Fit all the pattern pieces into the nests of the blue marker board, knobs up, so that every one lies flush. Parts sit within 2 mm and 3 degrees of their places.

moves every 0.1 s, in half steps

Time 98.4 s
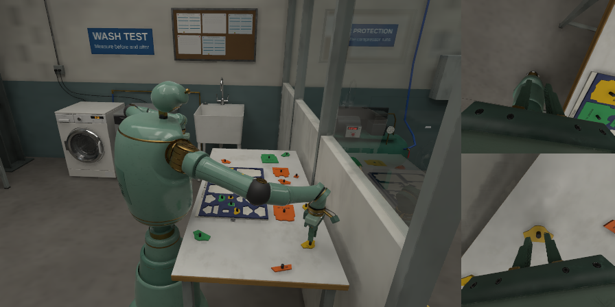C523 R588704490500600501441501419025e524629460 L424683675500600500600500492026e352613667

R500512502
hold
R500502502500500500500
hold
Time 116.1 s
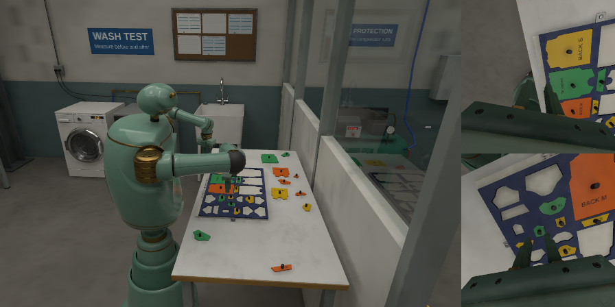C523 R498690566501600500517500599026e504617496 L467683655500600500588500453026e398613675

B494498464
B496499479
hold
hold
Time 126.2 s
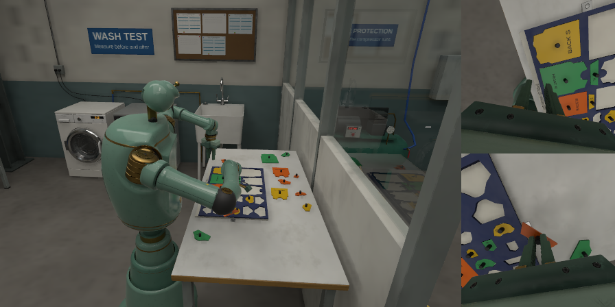C523 R500696530500600500491500400011e494637457 L473683650500600500585500447026e406613674

R452500566500406500500
R452500566502410501500
R452502566502420501500
R456506563501438498500
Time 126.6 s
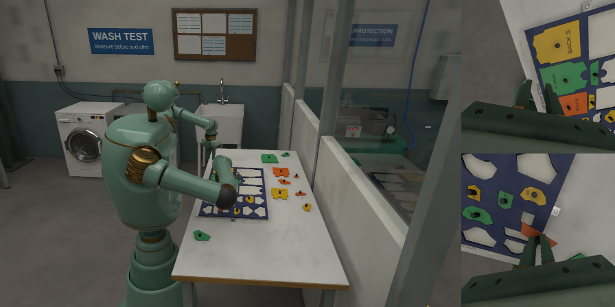C523 R491696542500600500548500412011e495641471 L473683650500600500585500447026e406613674

R459520556501460498500
R467532544502480501500e484536546
R478534527502492501500e485536526
R489528513e488526512
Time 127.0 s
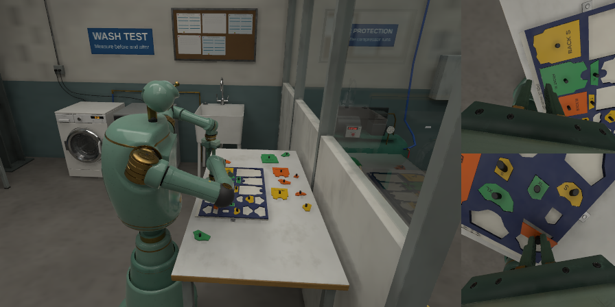C523 R483702554500600500569500428011e493647481 L473684650500600500585500447026e406613674

R496520503
R498514499
R498508499
hold
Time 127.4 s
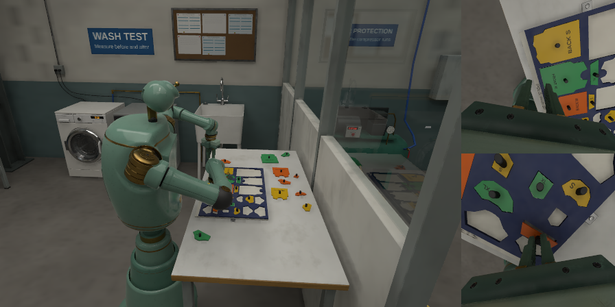C523 R483705554500600501569500428011e491649481 L473683650500600500585500447026e406613674

R500500500
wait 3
R501502498
R501504498500502500500
R501506498
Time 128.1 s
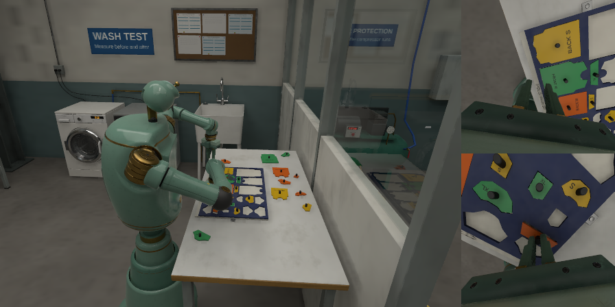C523 R483706554500600501569500428011e491650481 L473683650500600500585500447026e406613674

R501506498
R498510499
R498514499
R498510499
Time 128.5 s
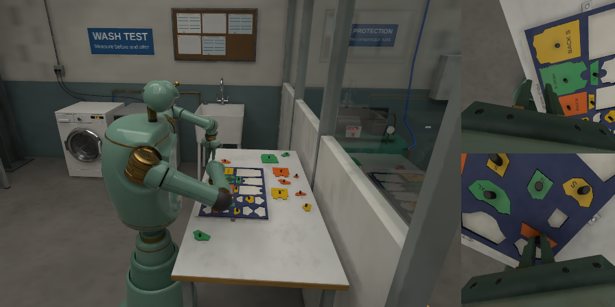C523 R483708554500600501569500427011e490651481 L473683650500600500585500447026e406613674

R500504500
R500502500
hold
hold
R500500500500500500515
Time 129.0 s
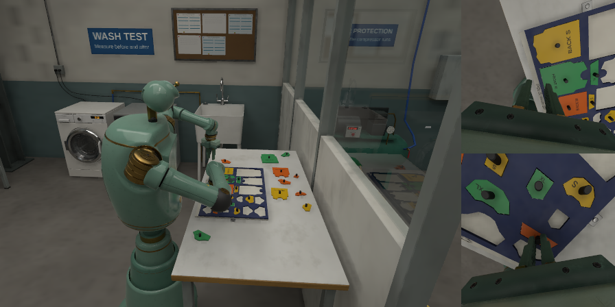C523 R483709554500600500569500427011e490651481 L473683650500600500585500447026e406613674

hold
hold
hold
R498492499 L502502505
R498478499 L504504515
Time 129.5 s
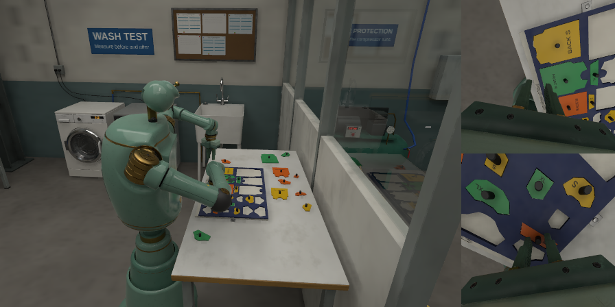C523 R483708554500600500569500427026e490651481 L473684650500600500585500447026e406613674

R502462492500504500500 L512512535
R505450480500508500500 L520520559
R512444457500516500500 L528530583
R517442428500528500500 L534534599
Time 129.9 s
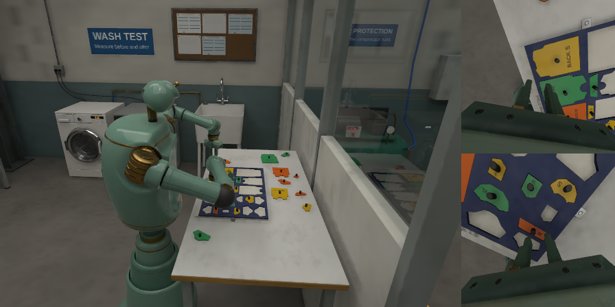C523 R484699549500600501564500423026e494644477 L478688661500600499585500447026e408613675

R521450397499540502500 L537536607502500501500
R523464375499548502500e494464375 L540538609
R523480367497552501500e476476366 L539532608
R519492365497552501500 L539518608
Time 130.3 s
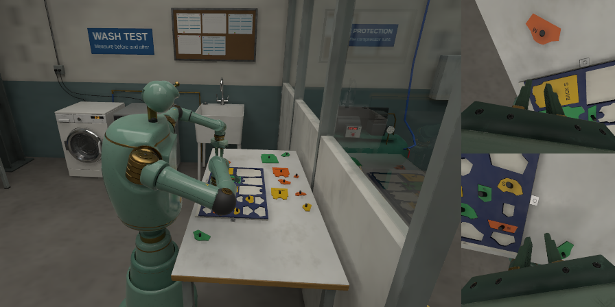C523 R489691525500600501536501407026e493636452 L486696684499600499585500447026e418617675

R514498362497552501500 L534510599
R511500359499554502500 L529512586
R508500361499552502500 L522518560502500501500
R504500360497552501500 L513524533
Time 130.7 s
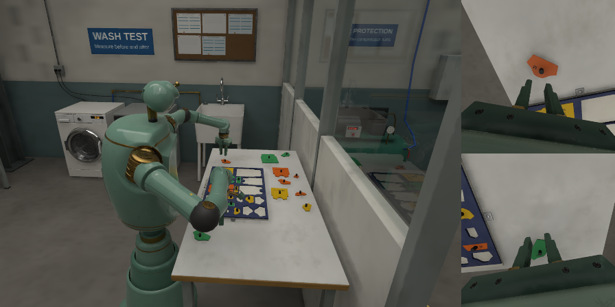C523 R492690496500600501499501400026e478632424 L493699702499600499585500447026e430621673

R501502362497552501500 L505522513
R495500360497554501500 L500516504
R493494361498554499500 L499510502
R489486363500552500500 L500506500
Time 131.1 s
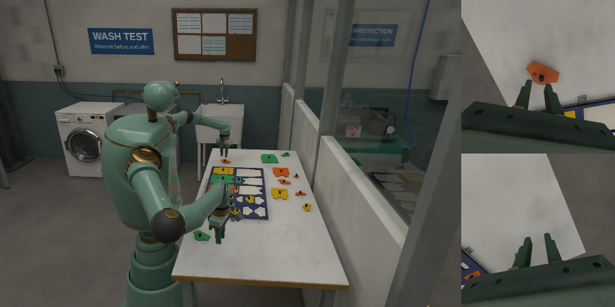C523 R491690467500600501461501408026e454625405 L494703704499600500585501447026e433623673

R485480361500552500500
R482476364497550501500
R480476377497546501500
R482478396499540502500
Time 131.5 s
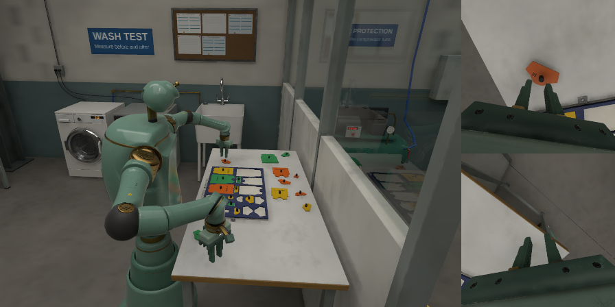C523 R488686442500600500433500426026e429615398 L494703704499600500585501447026e433623673

R487484427500528500500
R492490456498516499500
R497496483497508501500
hold
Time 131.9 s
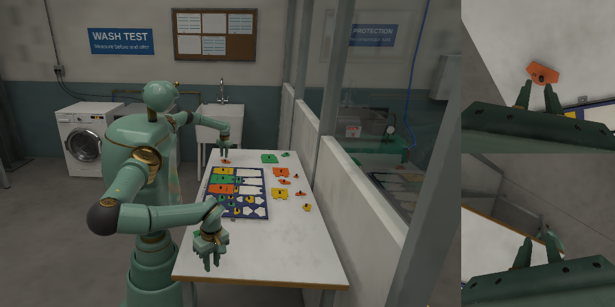C523 R485683428500600500420500439026e421612398 L494703704499600500585501447026e433623673

R500500500500500500500
hold
hold
R499500502 L504500500
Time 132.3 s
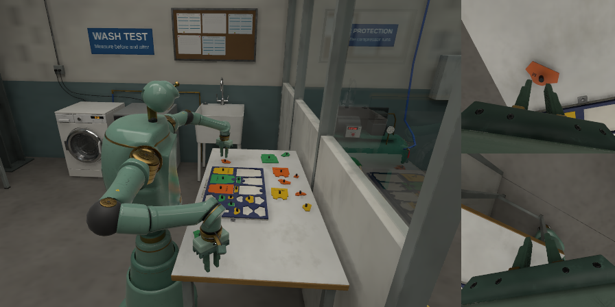C523 R485683428500600500420500439026e421612398 L494703704499600500585501447026e433623673

L511504501
L512510499
L508516497
L504524500
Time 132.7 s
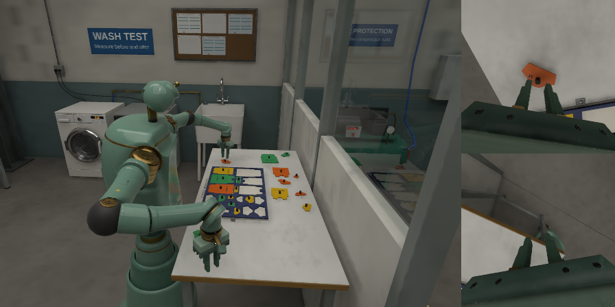C523 R486683428500600500420500439026e421612398 L496705703499600500585501447026e436624672

L502530501
L500526500
L498518499
L498508499
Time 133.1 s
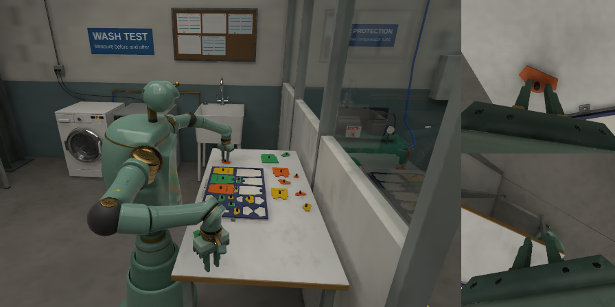C523 R486683428500600500421500439026e421612398 L496711703499600500585501447026e438626671

L500502500
hold
hold
hold
hold
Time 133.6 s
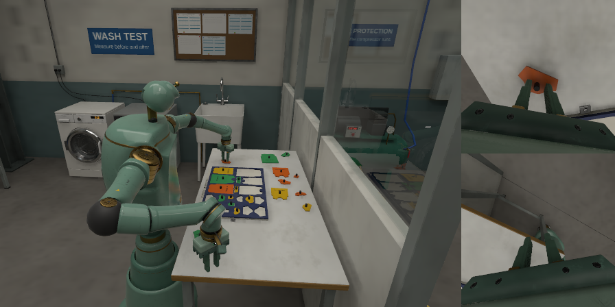C523 R486683428500600500420500439026e421612398 L496711703499600500585501447026e438627671

L498500499500500500474
hold
hold
hold
L500492500
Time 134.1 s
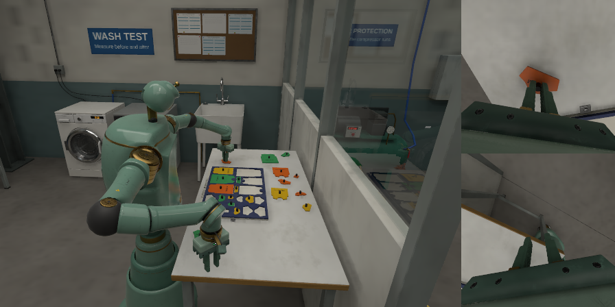C523 R485683428500600500420500439026e421612398 L496711703499600500585501447011e438627671

L500478500
L503462495500498500500
L506450483500490500500
L516446459500478500500
